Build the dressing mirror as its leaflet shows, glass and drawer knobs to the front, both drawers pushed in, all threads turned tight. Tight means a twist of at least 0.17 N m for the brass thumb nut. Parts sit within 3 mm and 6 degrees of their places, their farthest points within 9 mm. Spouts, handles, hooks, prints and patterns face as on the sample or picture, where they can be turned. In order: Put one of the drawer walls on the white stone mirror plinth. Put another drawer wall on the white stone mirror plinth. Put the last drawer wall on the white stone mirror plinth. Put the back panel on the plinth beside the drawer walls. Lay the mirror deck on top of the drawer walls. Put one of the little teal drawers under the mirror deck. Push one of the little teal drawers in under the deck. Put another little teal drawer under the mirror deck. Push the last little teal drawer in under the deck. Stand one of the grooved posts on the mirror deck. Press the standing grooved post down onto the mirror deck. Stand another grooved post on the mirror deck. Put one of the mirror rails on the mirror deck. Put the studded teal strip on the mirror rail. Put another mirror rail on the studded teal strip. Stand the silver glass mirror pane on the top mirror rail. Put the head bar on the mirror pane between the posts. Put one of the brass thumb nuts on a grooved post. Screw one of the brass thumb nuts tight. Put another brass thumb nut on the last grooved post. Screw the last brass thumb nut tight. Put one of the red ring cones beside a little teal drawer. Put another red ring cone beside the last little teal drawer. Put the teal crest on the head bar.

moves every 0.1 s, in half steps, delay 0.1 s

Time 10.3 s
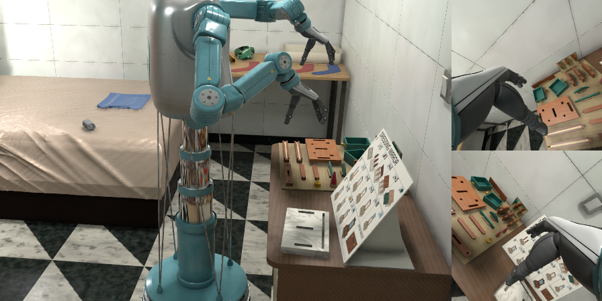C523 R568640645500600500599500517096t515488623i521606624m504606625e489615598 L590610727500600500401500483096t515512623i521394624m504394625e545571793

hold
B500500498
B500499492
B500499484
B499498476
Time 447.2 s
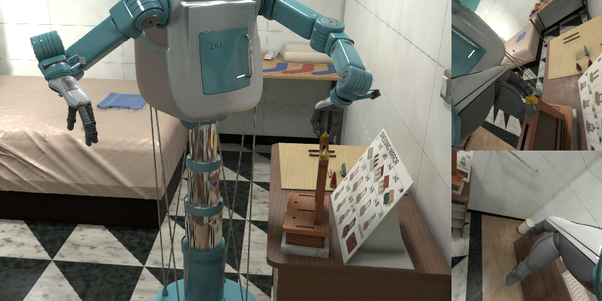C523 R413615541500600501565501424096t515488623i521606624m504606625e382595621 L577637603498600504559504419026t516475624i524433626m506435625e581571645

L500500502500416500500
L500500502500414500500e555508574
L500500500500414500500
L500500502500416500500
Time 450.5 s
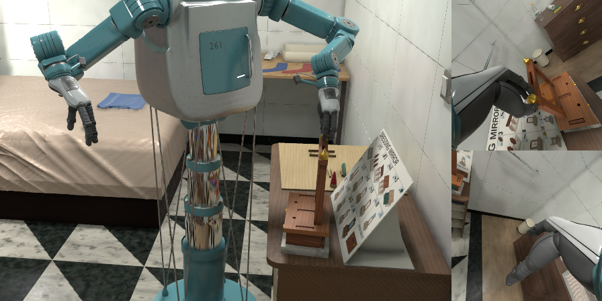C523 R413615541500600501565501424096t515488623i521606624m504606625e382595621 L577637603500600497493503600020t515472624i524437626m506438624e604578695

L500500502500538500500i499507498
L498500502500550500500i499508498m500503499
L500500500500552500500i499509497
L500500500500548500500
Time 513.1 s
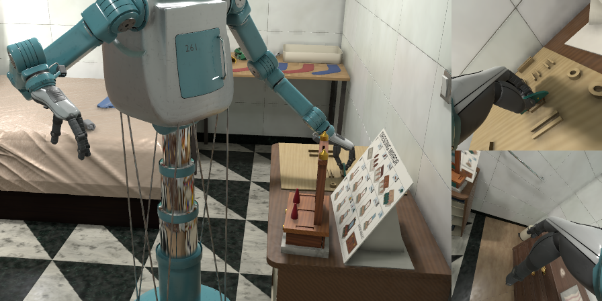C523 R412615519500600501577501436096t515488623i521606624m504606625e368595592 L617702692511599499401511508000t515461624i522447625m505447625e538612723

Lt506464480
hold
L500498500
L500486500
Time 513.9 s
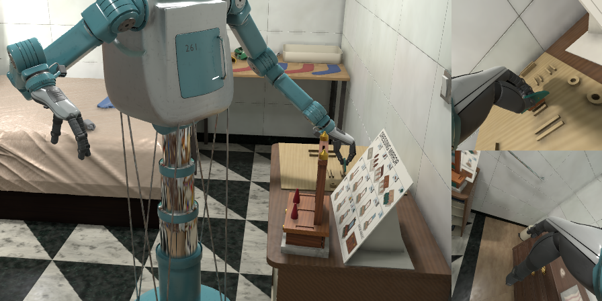C523 R412615519500600501577501436096t515488623i521606624m504606625e368595592 L616693688511599499401511509000t516461624i524447625m508446625e538608729

L477434423500502500500
L477432415500504500500
L477432413
L477434413
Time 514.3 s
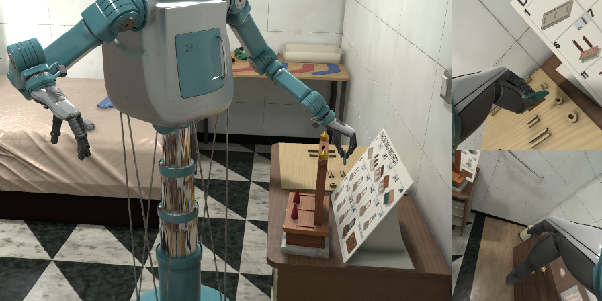C523 R412615519500600501577501436096t515488623i521606624m504606625e368595592 L612681673511599499401512510000t516461624i524447625m508446625e538608730

L477436413500502502500e516508468
L477438411500504502500e518508461
L477438411e517512453
L475438411500502500500
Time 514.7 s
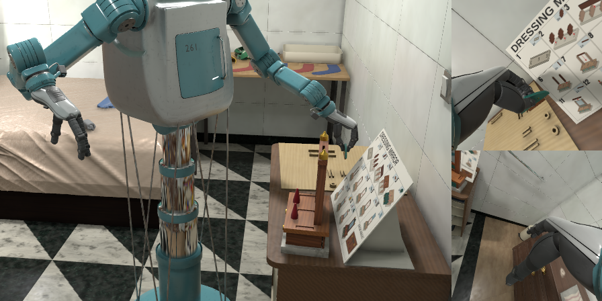C523 R412615519500600501577501436096t515488623i521606624m504606625e368595592 L606665652511599499401511512000t516461624i524447625m508446625e542611720

L475438411500504500500
L474438409
L472438410500502500500
L471438412500502500500
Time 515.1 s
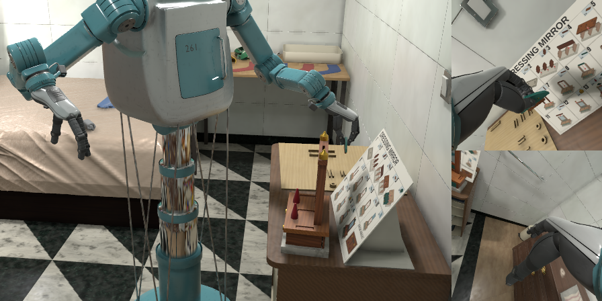C523 R412615519500600501577501436096t515488623i521606624m504606625e368595592 L601654635511599498402511514000t516461624i524447625m508446625e544613710

L469440413500504500500
L467440413e511492420
L463442414500502500500
L461442414500502500500
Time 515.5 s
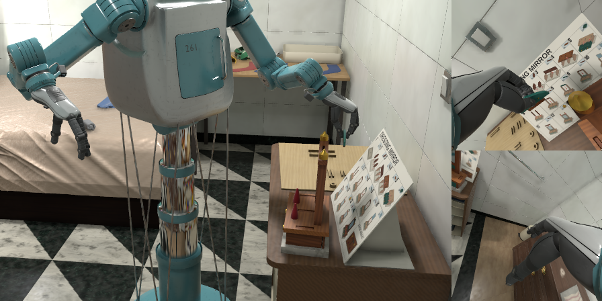C523 R412615519500600501577501436096t515488623i521606624m504606625e368595592 L594639614511599498402511516000t516461624i524447625m508446625e546612688

L455444414500504500500
L451446414
L448448419
L443456426500502500500e486476425
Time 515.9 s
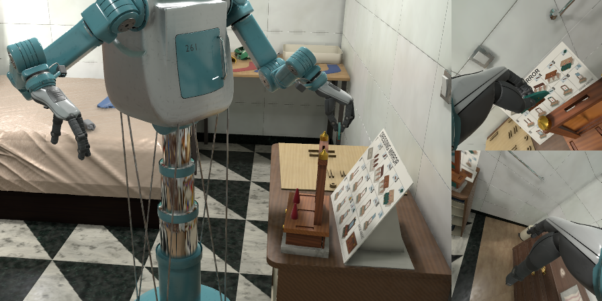C523 R412615519500600501577501436096t515488623i521606624m504606625e368595592 L583628596511599498402511517000t516461624i524447625m508446625e544609669

L441470435e483480438
L451494453498502500500
L465514473
L483526487500502500500
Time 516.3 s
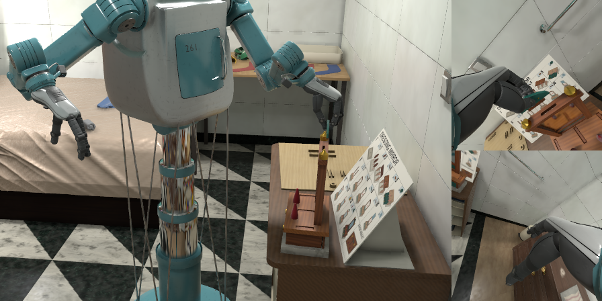C523 R412615519500600501577501436096t515488623i521606624m504606625e368595592 L573625586511599498402511519000t516461624i524447625m508446625e540606660

L493528497
L500518500
Lt506464480m497518488
hold
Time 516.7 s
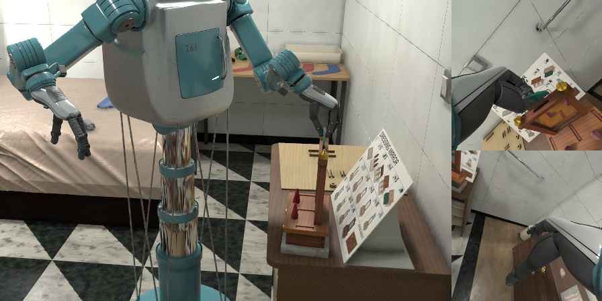C523 R412615519500600501577501436096t515488623i521606624m504606625e368595592 L573629585511599498403511519000t516461624i524447625m508446625e539607661

L500500500
hold
hold
L500506500497500495500
L500512500496502491500
